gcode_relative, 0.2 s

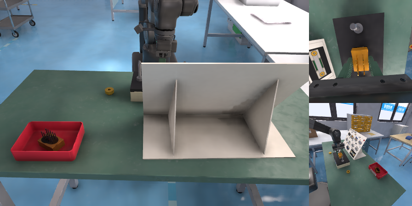R 456 -22 95, 7 -5 -100, -99 11 -7, 39. Base. Camera 1195 -120 485, -81 8 -58, 9 100 1

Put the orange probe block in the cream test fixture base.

G91 G1 X0.4 Y0.0 Z-2.6 A0.0 B0.0 C0.0 S25.0
